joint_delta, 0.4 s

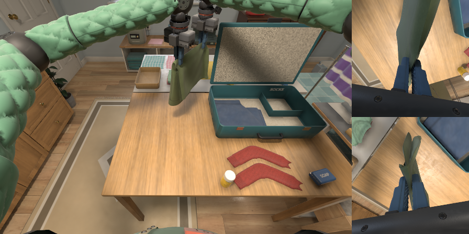R joints 102 31 -98 81 -79 89 -95, 888 -129 1194, 1 0 -100, -58 -82 -1, 8. L joints 89 26 -78 101 92 -102 40, 724 -13 1194, 0 0 -100, -58 -82 0, 7. Torso joints 746. Base. Head 0 48. Camera 118 0 1508, 68 0 -74, 0 -100 0

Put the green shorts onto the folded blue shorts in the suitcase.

R510550495525502507593496 L509468497460499501377498 B500500499
